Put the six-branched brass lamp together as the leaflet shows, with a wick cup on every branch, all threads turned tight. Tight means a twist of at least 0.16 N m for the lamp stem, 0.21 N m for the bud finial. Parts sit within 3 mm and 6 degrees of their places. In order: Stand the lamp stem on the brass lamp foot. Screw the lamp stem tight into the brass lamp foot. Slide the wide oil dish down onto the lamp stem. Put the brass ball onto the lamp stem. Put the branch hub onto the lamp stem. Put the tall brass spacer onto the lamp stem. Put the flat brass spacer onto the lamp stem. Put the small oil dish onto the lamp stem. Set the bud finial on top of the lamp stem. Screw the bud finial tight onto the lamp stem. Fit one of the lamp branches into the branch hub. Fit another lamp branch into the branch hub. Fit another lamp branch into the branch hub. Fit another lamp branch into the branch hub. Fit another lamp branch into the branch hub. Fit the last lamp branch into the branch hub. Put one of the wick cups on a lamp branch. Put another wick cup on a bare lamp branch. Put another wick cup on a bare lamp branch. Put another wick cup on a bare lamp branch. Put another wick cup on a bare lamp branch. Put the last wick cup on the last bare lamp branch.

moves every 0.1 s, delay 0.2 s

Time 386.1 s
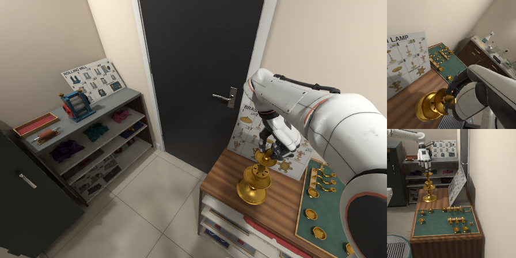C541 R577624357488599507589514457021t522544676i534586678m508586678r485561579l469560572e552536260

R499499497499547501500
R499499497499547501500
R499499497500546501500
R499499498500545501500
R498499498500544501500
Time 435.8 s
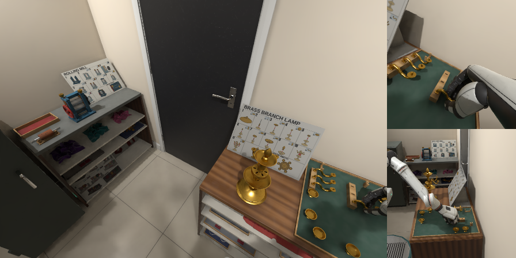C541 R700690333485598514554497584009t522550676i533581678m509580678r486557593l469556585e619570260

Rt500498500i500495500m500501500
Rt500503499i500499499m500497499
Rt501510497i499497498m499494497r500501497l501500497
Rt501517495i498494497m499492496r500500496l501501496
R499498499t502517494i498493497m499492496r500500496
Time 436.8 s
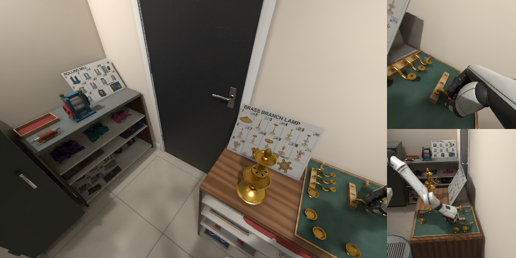C541 R700687333485598514554496584003t522553676i533578677m509577678r486557587l470557578e618569260

R480475501500499500500t501515495r499501496l500501497
R467473501
R456476502500498500500r500501497l500501497
R450479503
R447480504499498500500r500502499
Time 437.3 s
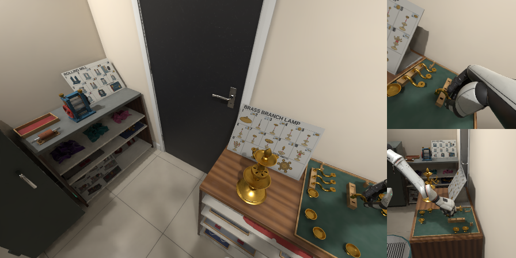C541 R690676333486598514553496585003t522553676i533578677m509577678r486558581l469559574e610559258

R448483504499497501500
R447484504500497501500
R446485504500497501500
R447485505499497501500
R447486506499497501500
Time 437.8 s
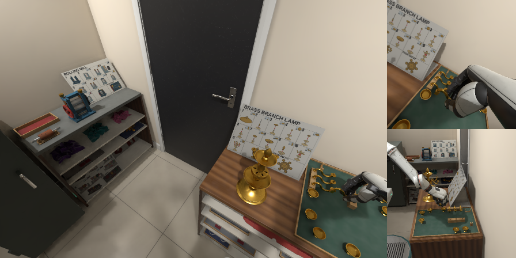C541 R662666335487598514550495586003t522553676i533578677m509577678r486560580l469559572e590543254

R446485506500497500500
R448486506500497500500
R448486507500497501500
R447485509500497501500
R449484509
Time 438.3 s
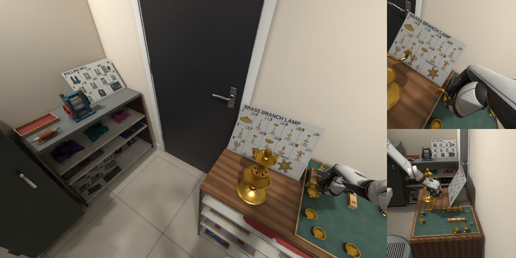C541 R633659338487598513546494588003t522553676i533578677m509577678r486560580l469559572e571535247

R453484510499498501500
R460486510500498501500
R467487509500498501500
R474488508
R480490507500499501500
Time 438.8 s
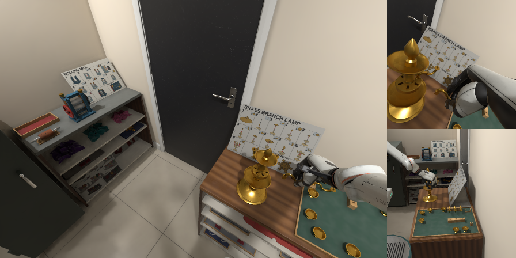C541 R608651344487598512544495590003t522553676i533578677m509577678r486560580l469559572e556532237

R486492505
R492495503
hold
hold
hold
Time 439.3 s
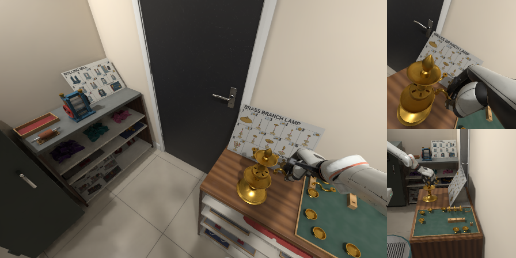C541 R599647347487598512543495590003t522553676i533578677m509577678r486560580l469559572e553531233

hold
hold
hold
R501499499
hold
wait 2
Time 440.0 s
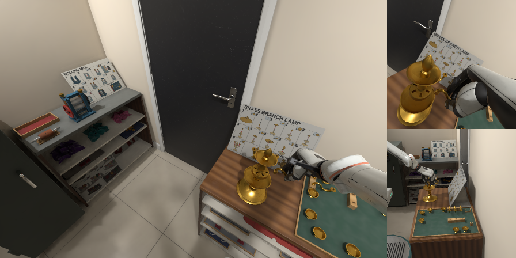C541 R600647347486598512543495590003t522553676i533578677m509577678r486560580l469559572e553531233

R494500502500499499500
R488501505500497499500
R486501506500497499500
R487501506500497499500
R492501503500498499500
R496501502
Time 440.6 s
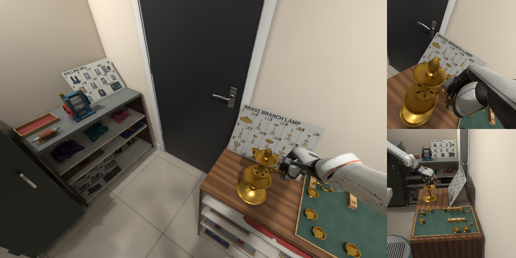C541 R596648348487599511540495592003t522553676i533578677m509577678r486560580l469559572e553531234

R499501501t500515495r499501499
R500502501
R501502501
R500502501
R500501500
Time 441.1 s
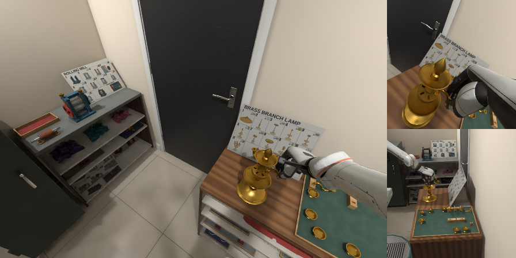C541 R593649350488599511538495592003t521553676i533578677m509577678r485561580l469559572e553531235

R500501499
R500501498
R499501497
R500502498
R501502499
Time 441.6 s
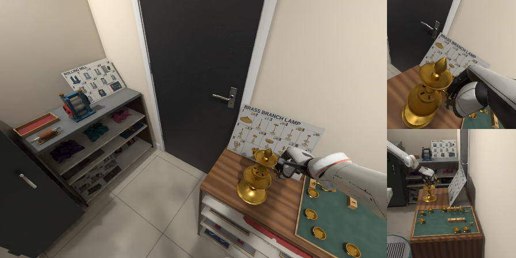C541 R593650350488599511538495592003t521553676i533578677m509577678r485561579l469559572e554531236

R501501500
hold
hold
hold
R500496499
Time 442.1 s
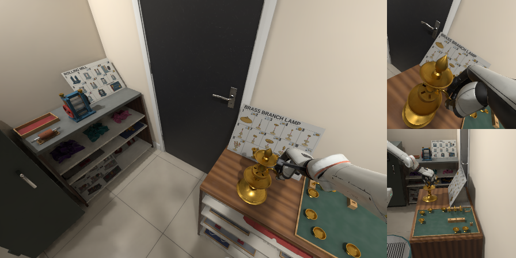C541 R593651350488599511538495592003t521553676i533578677m509577678r485561579l469559572e554531236

R500492499
R501490499
R502491499
R506495496
R511498494
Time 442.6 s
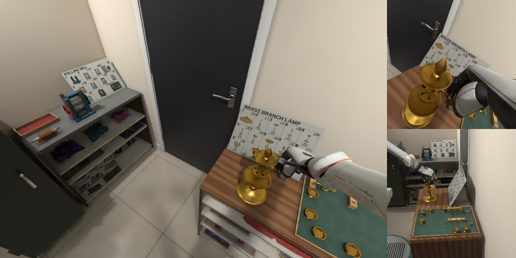C541 R593649350488599511538494592003t521553676i533578677m509577678r485561579l469559572e553531234

R514499493
R514500493
R508500495
hold
R501499499
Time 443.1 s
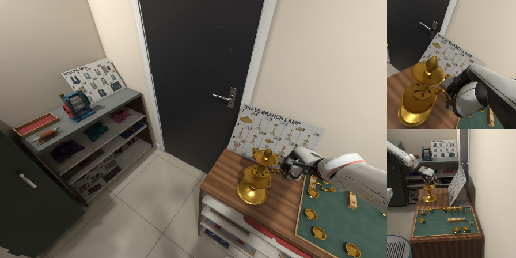C541 R599648348488599511538495592003t521553676i533578677m509577678r485561579l469559572e553531234

hold
hold
hold
R494500502
R488500504499500499500
R486500505
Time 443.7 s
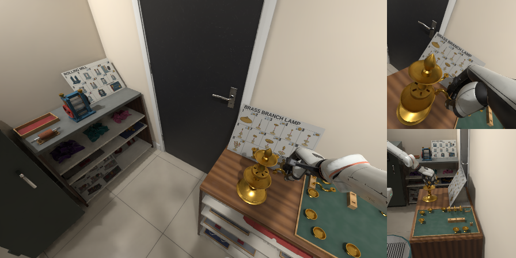C541 R600648347488599511538495592003t521553676i533578677m509577678r485561579l469559572e553531234

R487500504500500499500
R491500502
R496500501
R500501501
R500502501
